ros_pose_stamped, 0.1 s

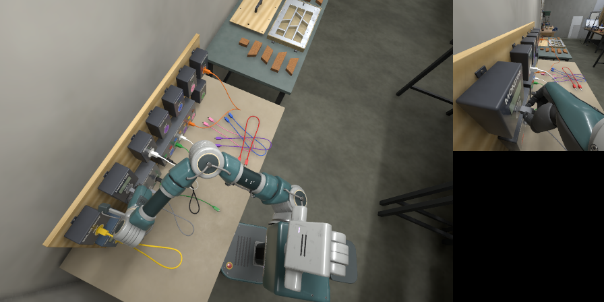R 631 -122 308, 55 -22 -81, -36 -93 1, 0, tips 14 41 122, 15 63 125, 7 45 63, -10 43 56, -22 42 51. Base. Camera 318 34 1211, -2 -40 -91, -98 -16 9
pose: {position: {x: 0.6306, y: -0.1215, z: 0.3081}, orientation: {x: 0.935, y: -0.173, z: 0.304, w: 0.060}}
gripper: {position: 0.0000}
thumb: {thumb_x: 0.0138, thumb_y: 0.0414, thumb_z: 0.1220}
index: {index_x: 0.0151, index_y: 0.0633, index_z: 0.1255}
middle: {middle_x: 0.0068, middle_y: 0.0453, middle_z: 0.0627}
ring: {ring_x: -0.0102, ring_y: 0.0430, ring_z: 0.0558}
little: {little_x: -0.0218, little_y: 0.0418, little_z: 0.0510}
base: {forward: 0.0000, left: 0.0000, turn_left: 0.000}

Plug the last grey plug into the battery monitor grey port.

pose: {position: {x: 0.6361, y: -0.1207, z: 0.3070}, orientation: {x: 0.935, y: -0.170, z: 0.307, w: 0.056}}
gripper: {position: 0.0001}
thumb: {thumb_x: 0.0218, thumb_y: 0.0733, thumb_z: 0.1030}
index: {index_x: 0.0261, index_y: 0.0171, index_z: 0.0965}
middle: {middle_x: 0.0068, middle_y: 0.0450, middle_z: 0.0632}
ring: {ring_x: -0.0105, ring_y: 0.0425, ring_z: 0.0561}
little: {little_x: -0.0212, little_y: 0.0411, little_z: 0.0519}
base: {forward: 0.0001, left: 0.0000, turn_left: 0.000}
